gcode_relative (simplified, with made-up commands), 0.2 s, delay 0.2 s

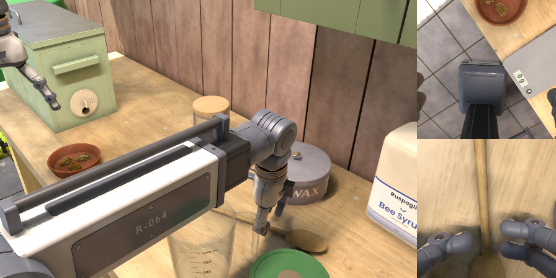R 400 -524 31, 15 -6 -99, 85 -50 16, 24, tips 0 -20 129, 12 20 130, -12 20 130. L 523 -15 264, 0 0 -100, 0 -100 0, 126, tips 0 75 145, 12 -74 147, -12 -74 147. Camera -200 -389 619, 85 -2 -53, -3 -100 -3

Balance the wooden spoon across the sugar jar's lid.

T1 G91 G1 X0.2 Y-0.1 Z-10.3 A0.0 B0.0 C0.0 S14.6
T1 M100 (thumb) 0.0 2.8 1.1
T1 M100 (index) 0.0 -3.8 1.1
T1 M100 (middle) 0.0 -3.7 1.1
